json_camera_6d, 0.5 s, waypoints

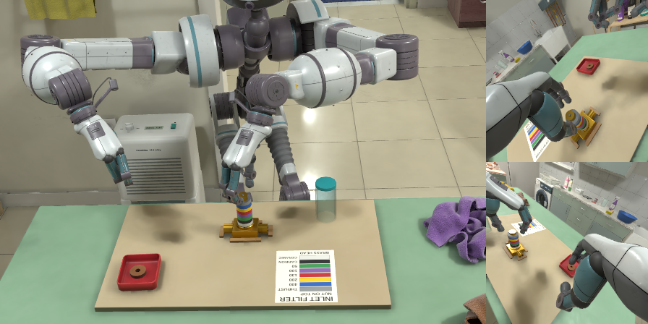R -290 38 1651, 29 76 58, 37 47 -80, 30, tips 24 24 133, 25 93 135, 8 54 93. L -2 67 1653, 7 83 55, 50 -51 70, 51, tips 22 -22 153, 35 -94 155, 9 -93 155. Camera 1103, -8 -84 -54
{"right": {"position": [-0.290, 0.038, 1.651], "rotation": [0.883, -0.446, 0.147, 0.372, 0.473, -0.799], "gripper": 0.030, "thumb": [0.024, 0.024, 0.133], "index": [0.025, 0.093, 0.135], "middle": [0.008, 0.054, 0.093]}, "left": {"position": [-0.002, 0.067, 1.653], "rotation": [-0.863, -0.220, 0.454, 0.499, -0.506, 0.703], "gripper": 0.051, "thumb": [0.022, -0.022, 0.153], "index": [0.035, -0.094, 0.155], "middle": [0.009, -0.093, 0.155]}}

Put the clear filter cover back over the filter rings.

{"right": {"position": [-0.290, 0.037, 1.651], "rotation": [0.883, -0.447, 0.147, 0.372, 0.473, -0.799], "gripper": 0.030, "thumb": [0.024, 0.024, 0.133], "index": [0.025, 0.093, 0.135], "middle": [0.008, 0.054, 0.092]}, "left": {"position": [0.044, 0.042, 1.649], "rotation": [-0.929, -0.142, 0.341, 0.362, -0.531, 0.766], "gripper": 0.070, "thumb": [0.021, -0.012, 0.153], "index": [0.033, -0.103, 0.154], "middle": [0.009, -0.104, 0.155]}}
